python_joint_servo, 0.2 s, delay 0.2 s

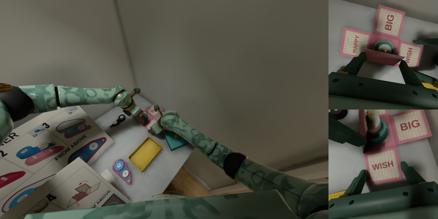R joints 31 9 -49 88 43 -77 -152, 491 21 16, 40 38 -84, 69 -73 0, 84. L joints 90 27 -115 84 -112 50 2, 548 110 68, 24 -24 -94, -73 -68 -1, 84. Torso joints 365. Base. Camera 133 -6 597, 64 -5 -77, -8 -100 0
right.servo_j([0.550, 0.151, -0.863, 1.538, 0.758, -1.349, -2.653])
right.gripper.move(0.084)
left.servo_j([1.564, 0.474, -2.010, 1.464, -1.962, 0.868, 0.041])
left.gripper.move(0.084)
torso.move(0.365)
base.move(0.000, 0.000, 0.000)

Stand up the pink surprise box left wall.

right.servo_j([0.551, 0.147, -0.869, 1.520, 0.752, -1.342, -2.660])
right.gripper.move(0.078)
left.servo_j([1.588, 0.603, -2.037, 1.628, -2.041, 0.853, 0.108])
left.gripper.move(0.080)
